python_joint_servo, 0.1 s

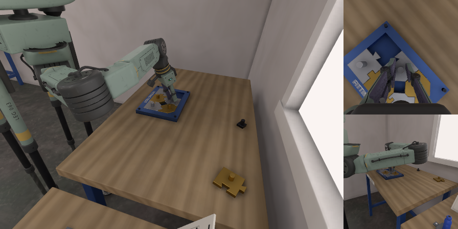R joints 25 100 -80 128 -91 75 -134, 549 322 46, 18 33 -93, 87 -49 -1, 24. Torso joints 617. Base. Camera 892 -337 461, -38 73 -57, 87 49 5
arm.servo_j([0.431, 1.753, -1.396, 2.233, -1.585, 1.316, -2.341])
arm.gripper.move(0.024)
torso.move(0.617)
base.move(0.000, 0.000, 0.000)

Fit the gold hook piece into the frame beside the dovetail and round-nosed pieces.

arm.servo_j([0.431, 1.755, -1.390, 2.231, -1.580, 1.318, -2.342])
arm.gripper.move(0.030)
